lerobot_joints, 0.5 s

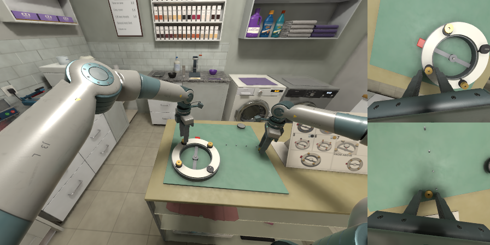R joints 90 82 -99 101 -92 81 -31, 488 -584 872, -1 0 -100, 77 -64 0, 44. L joints 109 -14 -126 63 -51 66 161, 635 -159 929, -1 0 -100, -99 -15 1, 44. Torso joints 677. Base. Camera 140 -26 1417, 78 -20 -60, -26 -97 0
{"right_j1.pos": 89.6, "right_j2.pos": 82.1, "right_j3.pos": -98.5, "right_j4.pos": 101.1, "right_j5.pos": -92.0, "right_j6.pos": 81.5, "right_j7.pos": -30.9, "right_grip.pos": 35, "left_j1.pos": 109.4, "left_j2.pos": -13.8, "left_j3.pos": -126.2, "left_j4.pos": 63.3, "left_j5.pos": -51.4, "left_j6.pos": 65.7, "left_j7.pos": 160.9, "left_grip.pos": 34, "t1.pos": 676.6, "forward.pos": 0.0, "left.pos": 0.0, "turn_left.pos": 0.0}

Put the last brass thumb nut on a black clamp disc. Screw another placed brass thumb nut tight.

{"right_j1.pos": 88.7, "right_j2.pos": 81.9, "right_j3.pos": -98.8, "right_j4.pos": 100.8, "right_j5.pos": -92.3, "right_j6.pos": 80.3, "right_j7.pos": -30.9, "right_grip.pos": 0, "left_j1.pos": 108.3, "left_j2.pos": -14.5, "left_j3.pos": -128.2, "left_j4.pos": 63.5, "left_j5.pos": -51.3, "left_j6.pos": 63.4, "left_j7.pos": 166.9, "left_grip.pos": 34, "t1.pos": 676.6, "forward.pos": 0.0, "left.pos": 0.0, "turn_left.pos": 0.0}
